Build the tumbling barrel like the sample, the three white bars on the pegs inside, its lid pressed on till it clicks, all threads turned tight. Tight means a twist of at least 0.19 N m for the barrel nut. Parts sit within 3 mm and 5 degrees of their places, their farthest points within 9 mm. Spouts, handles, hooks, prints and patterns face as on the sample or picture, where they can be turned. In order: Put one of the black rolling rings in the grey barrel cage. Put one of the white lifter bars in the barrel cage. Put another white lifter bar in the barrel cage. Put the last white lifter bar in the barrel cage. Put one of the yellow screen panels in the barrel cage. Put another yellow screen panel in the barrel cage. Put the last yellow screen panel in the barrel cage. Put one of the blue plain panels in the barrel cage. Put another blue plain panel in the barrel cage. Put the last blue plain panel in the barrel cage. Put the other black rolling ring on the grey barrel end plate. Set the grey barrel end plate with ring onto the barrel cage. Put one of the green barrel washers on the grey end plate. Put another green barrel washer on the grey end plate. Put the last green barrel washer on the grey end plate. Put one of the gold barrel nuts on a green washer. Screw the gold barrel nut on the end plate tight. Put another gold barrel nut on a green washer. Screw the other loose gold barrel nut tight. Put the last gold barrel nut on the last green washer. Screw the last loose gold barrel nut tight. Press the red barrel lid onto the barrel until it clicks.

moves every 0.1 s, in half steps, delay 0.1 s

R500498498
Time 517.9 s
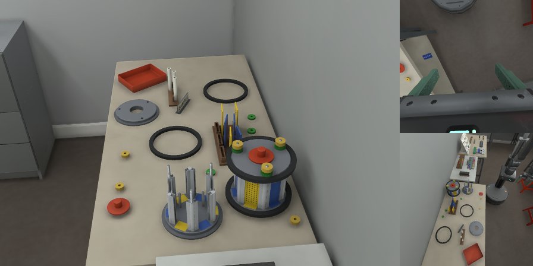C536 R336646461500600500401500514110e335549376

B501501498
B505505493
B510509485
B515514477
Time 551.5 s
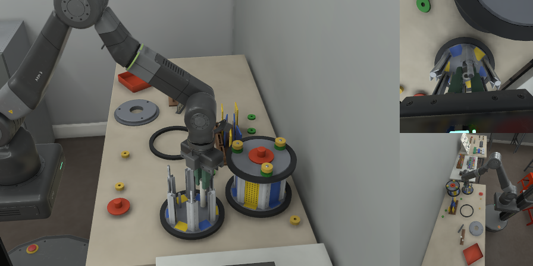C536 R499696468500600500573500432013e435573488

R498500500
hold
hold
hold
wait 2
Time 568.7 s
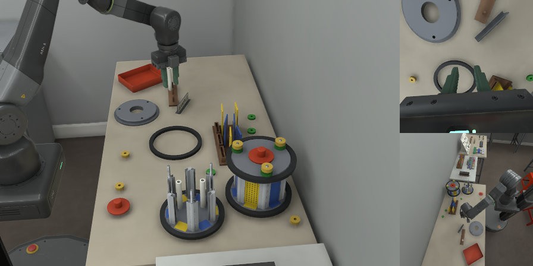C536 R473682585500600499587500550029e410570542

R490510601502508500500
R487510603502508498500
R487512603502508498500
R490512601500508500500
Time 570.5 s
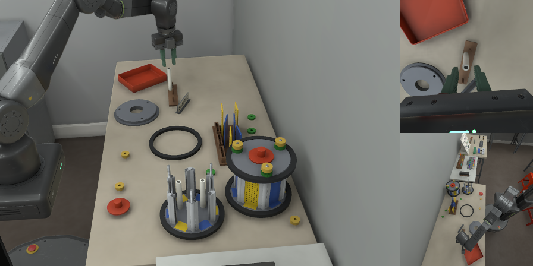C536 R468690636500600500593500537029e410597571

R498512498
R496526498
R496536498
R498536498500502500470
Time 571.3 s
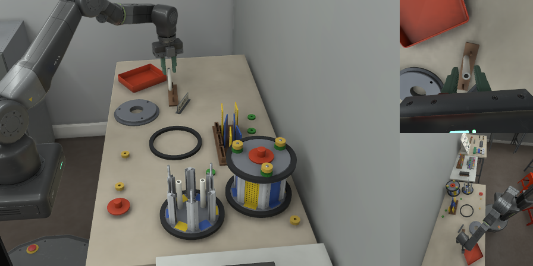C536 R468699636500600500593500536023e411601573

hold
hold
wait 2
R498474498
R498450496
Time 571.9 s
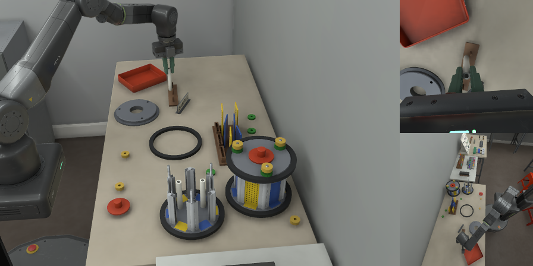C536 R468698636500600500593500536013e411601573

R499436484
R503438468
R507450440
R511462413
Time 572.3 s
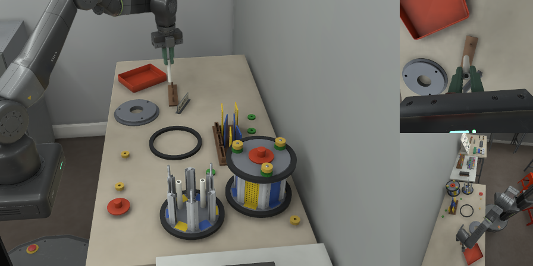C536 R469686631500600500593500536013e410594569

R512470399498502500500
R511472395
R511476393
R513476393
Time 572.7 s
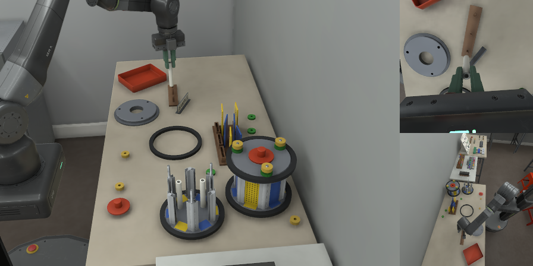C536 R471680610500600500593500536013e410580556

R513476393500502500500
R513478393
R513478393
R513478393
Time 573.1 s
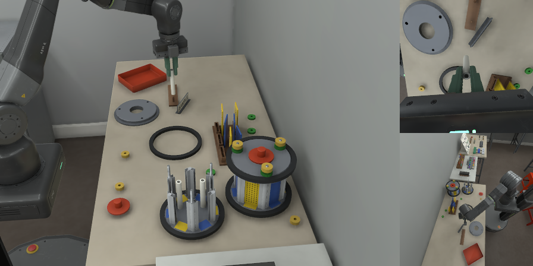C536 R475675586500600500594500535013e409570542

R513478393498502500500
R513480393
R513480393
R513480391500502500500
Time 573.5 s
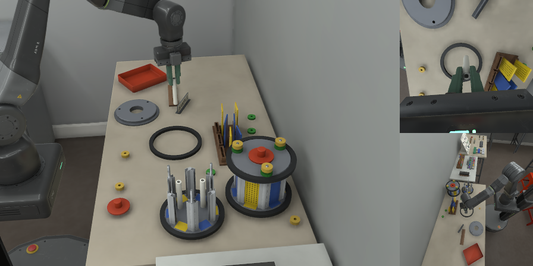C536 R477672566500600500594500534013e408563530

R511480391
R511482393
R513482393
R513482393498502500500
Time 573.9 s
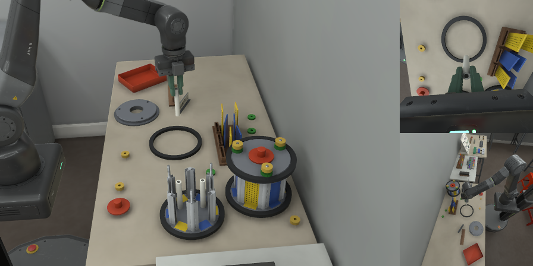C536 R481667539500600500594500533013e406558518

R513482393
R513482393
R513482393500502500500
R513484393
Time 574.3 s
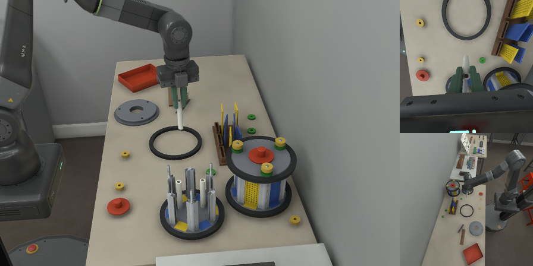C536 R484664516500600500595500532013e406556508

R513484393
R513484393
R513484393498502500500
R513484393
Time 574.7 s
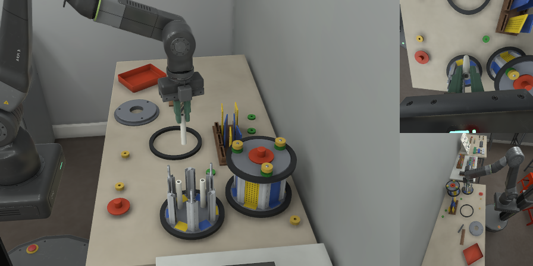C536 R487660492500600500595500531013e407555499

R511486393
R511486395
R513488397500502498500
R512490403
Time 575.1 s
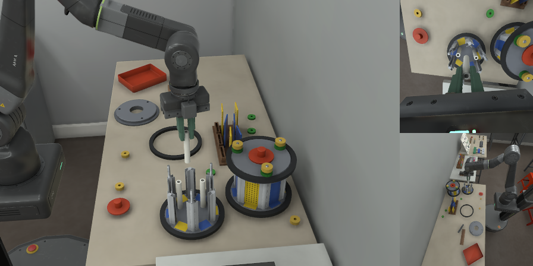C536 R490657469500600500595500530013e410557491

R508494422498502500500
R504498448
R500498476
R499500494
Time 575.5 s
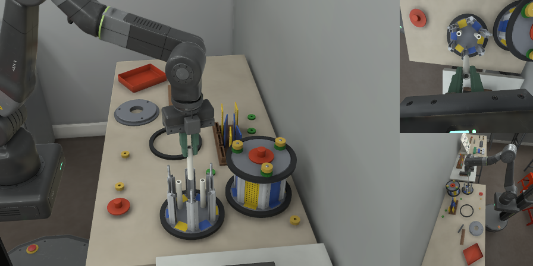C536 R492657454500600500596500529013e413559484

hold
hold
R498498502
hold
hold
R498498504
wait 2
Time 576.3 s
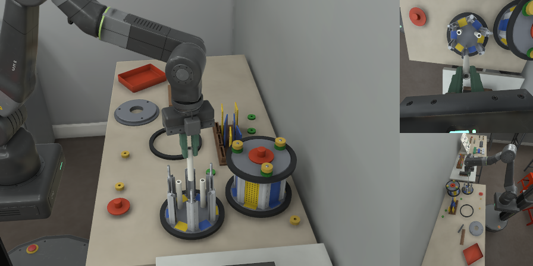C536 R492657454500600500596500529013e414559484

hold
R496518502
R496540502502500500500
R498560502
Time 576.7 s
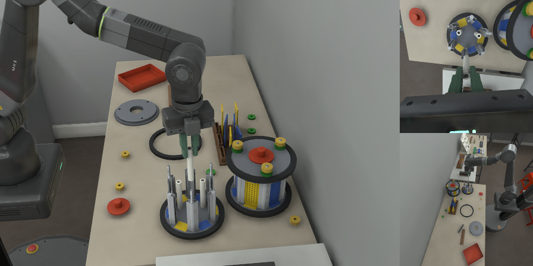C536 R492658454500600500596500529013e414559484

R498572500
R498576500500500498500
R498568500
R496550502
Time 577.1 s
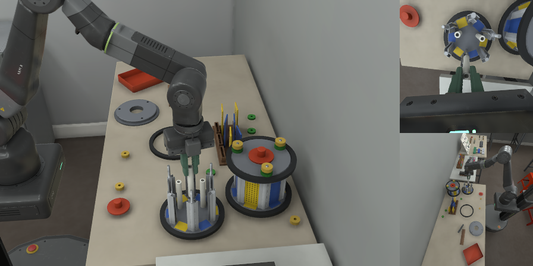C536 R492674454500600501596500529013e421563482

R498532502
R498522502
R498518500
R498510500
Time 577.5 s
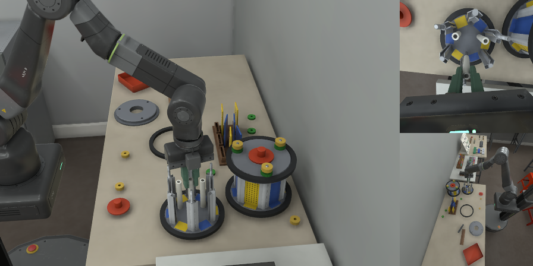C536 R492682454501600501596499529013e425566482

hold
hold
R498516502
R498534502
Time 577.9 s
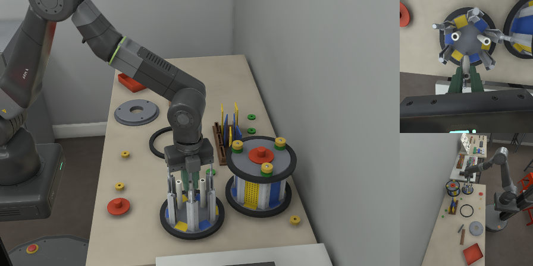C536 R492684454501600501596499529013e425567481

R498546502
R498548500
R498536500
R498520500500500500510
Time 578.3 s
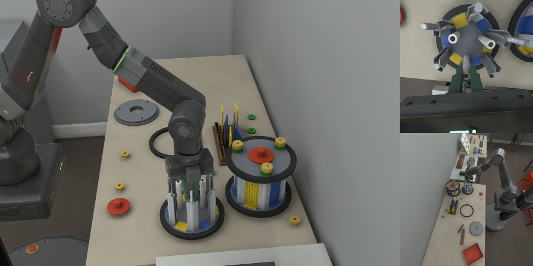C536 R492693454501600501596499529013e430570481

R498508502500500500509
R498504502
hold
hold
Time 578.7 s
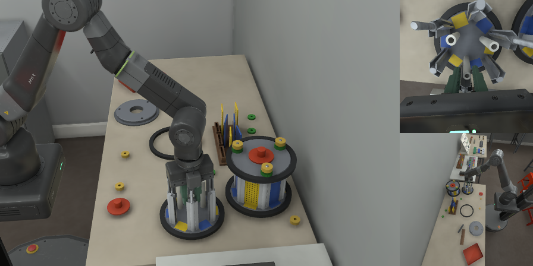C536 R492696454501600501596499529023e432572480

hold
hold
hold
R498474500
R498448500
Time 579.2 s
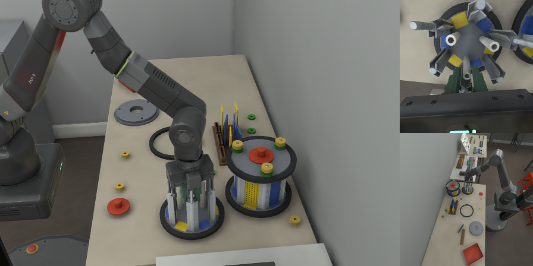C536 R492696454500600501596499529022e432572480

R498424502
R498412504500500500496
R501424514
R505446531500502500500
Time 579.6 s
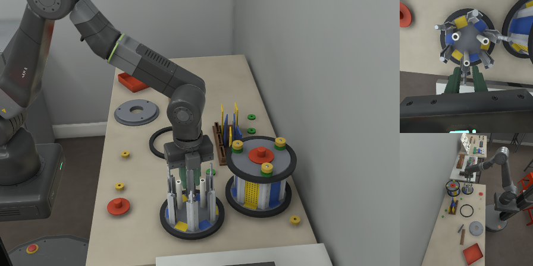C536 R492679454501600501596499529022e424566482

R513472557500504500500
R517490584500506500500
R520500598500508500500
R521504604500508500500
